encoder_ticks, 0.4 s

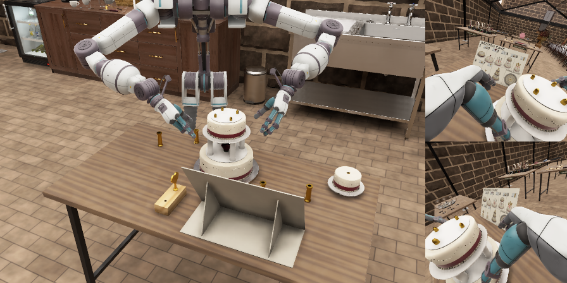R joints 71 47 -78 101 69 -27 59, 702 -16 990, -12 71 -70, 99 17 0, 84, tips 22 -14 152, 22 127 154, 8 54 93. L joints 54 72 -63 110 65 -24 65, 660 284 993, 11 -67 -73, -99 -16 1, 117, tips 21 11 153, 30 -128 154, 6 -124 155. Torso joints 551. Base. Camera 2110 132 1750, -86 -3 -51, -3 100 -1
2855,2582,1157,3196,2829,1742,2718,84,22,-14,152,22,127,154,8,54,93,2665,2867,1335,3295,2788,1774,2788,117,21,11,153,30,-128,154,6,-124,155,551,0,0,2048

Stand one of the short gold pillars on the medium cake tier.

2863,2645,1143,3219,2909,1765,2645,84,22,-13,151,22,129,153,8,54,94,2794,2786,1312,3207,2847,1623,2621,84,22,-8,154,30,-110,155,6,-108,154,550,0,0,2048
